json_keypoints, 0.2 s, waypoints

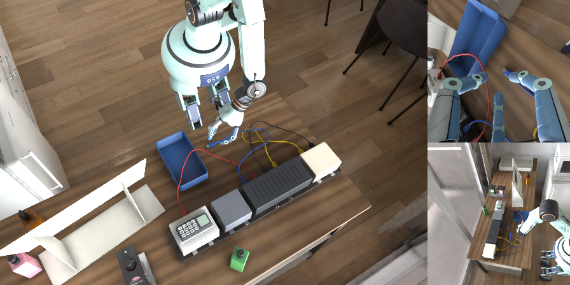R 368 -176 68, 2 -61 -80, -5 79 -61, 43, tips 0 -30 146, 25 15 146, -25 14 147. Base. Camera 968 -532 1190, -44 26 -86, 50 87 0
{"arm": {"points": [365.5, -103.7, 163.8, 370.0, -201.4, 87.4, 366.7, -151.3, 49.2], "thumb": [0.0, -29.9, 146.1], "index": [25.5, 14.7, 146.4], "middle": [-25.4, 14.4, 146.6]}, "base": [0.0, 0.0, 0.000]}

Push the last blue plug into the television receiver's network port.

{"arm": {"points": [361.8, -103.9, 141.1, 360.7, -204.5, 68.7, 360.2, -156.5, 28.8], "thumb": [0.0, -29.6, 146.1], "index": [25.1, 14.2, 146.3], "middle": [-25.2, 14.2, 146.1]}, "base": [-0.1, 0.1, 0.000]}
